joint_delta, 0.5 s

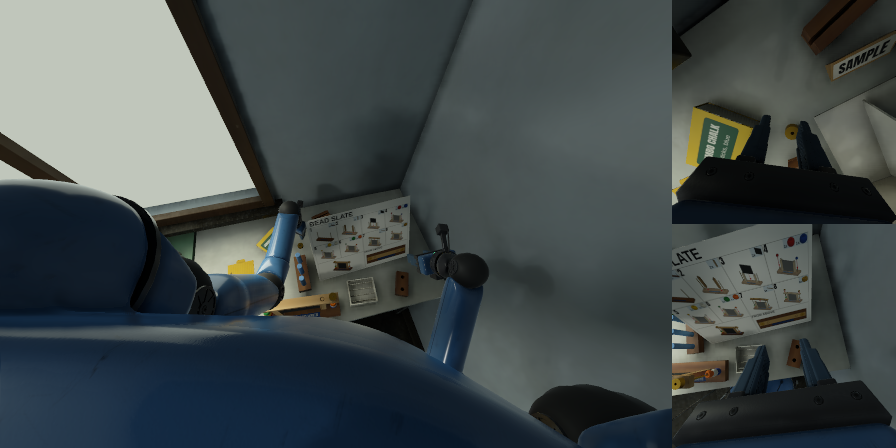R joints -2 -12 135 13 -96 156, 422 -154 305, 43 24 -87, 50 -87 1, 44. L joints 13 10 72 -2 -76 160, 495 319 63, 8 5 -100, -13 -99 -6, 38. Torso joints 837. Base. Camera 94 19 966, 48 14 -87, 29 -96 0

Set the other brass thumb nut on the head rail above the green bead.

L498497476508494512500 B500500500
